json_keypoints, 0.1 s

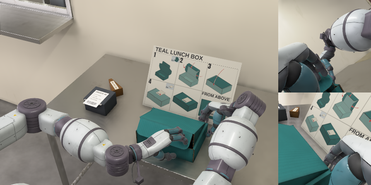R 840 -517 66, -23 34 -91, 84 54 0, 51, tips 21 23 153, 29 97 155, 6 93 154. L 646 -448 113, 59 -45 -67, -54 39 -74, 48, tips 21 -22 153, 30 -93 155, 6 -89 153. Base. Camera -169 -669 1023, 73 33 -61, 38 -93 -5
{"right": {"points": [867.6, -558.6, 175.3, 810.5, -536.8, 66.0, 870.4, -498.0, 65.7], "thumb": [21.4, 23.1, 153.4], "index": [29.3, 97.0, 155.0], "middle": [6.0, 92.9, 154.2]}, "left": {"points": [575.2, -394.2, 193.1, 627.6, -434.7, 87.4, 664.6, -461.6, 138.0], "thumb": [21.5, -22.4, 153.2], "index": [29.7, -92.7, 154.8], "middle": [5.9, -89.4, 153.3]}, "base": [0.0, 0.0, 0.000]}

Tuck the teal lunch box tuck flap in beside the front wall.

{"right": {"points": [866.4, -557.7, 173.0, 814.8, -532.7, 63.9, 861.7, -501.7, 63.4], "index": [30.3, 87.0, 154.0], "middle": [6.0, 92.3, 154.0]}, "left": {"points": [577.7, -394.2, 188.2, 631.8, -435.2, 83.1, 669.1, -462.7, 137.0], "thumb": [22.1, -23.0, 153.2], "index": [29.7, -93.4, 154.8], "middle": [5.8, -95.4, 155.3]}, "base": [-0.2, -0.1, 0.000]}
